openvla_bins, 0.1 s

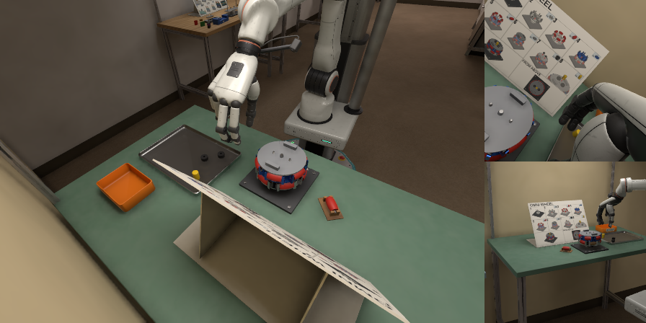R -1 -93 667, 5 70 71, -53 62 -58, 64, tips 21 24 177, 33 109 178, 9 109 178, -14 57 93, -30 56 84. Camera 555, -5 -71 -71

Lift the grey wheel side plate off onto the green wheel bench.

143 134 121 129 131 131 176 128 124 128 128 133 128 128 133 128 128 128 128 128 128 128
